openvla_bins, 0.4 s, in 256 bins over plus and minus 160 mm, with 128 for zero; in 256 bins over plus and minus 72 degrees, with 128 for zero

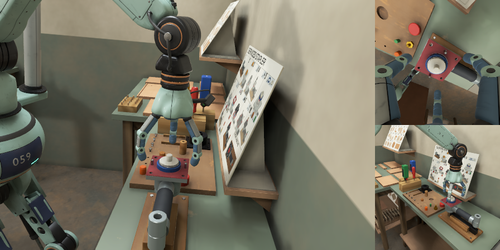R -40 58 650, -9 92 37, -5 37 -93, 113, tips 0 -64 147, 56 32 147, -55 32 147. Base. Camera 466, 8 -93 -37

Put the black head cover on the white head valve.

139 109 170 130 107 119 203 128 128 128 128 128 128 128 128 128 128 128 128
